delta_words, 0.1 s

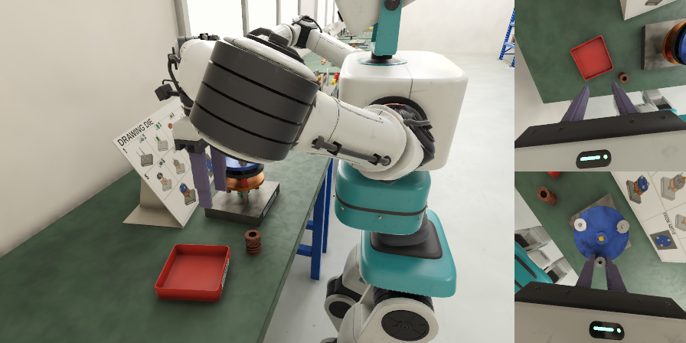R -25 365 866, 0 100 0, -55 0 84, 25. L -102 328 537, 0 100 0, 35 0 94, 54. Base. Camera 1394, -2 47 88, 100 5 0

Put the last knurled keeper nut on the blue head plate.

R down 5 close 25 L right 0 B500500500
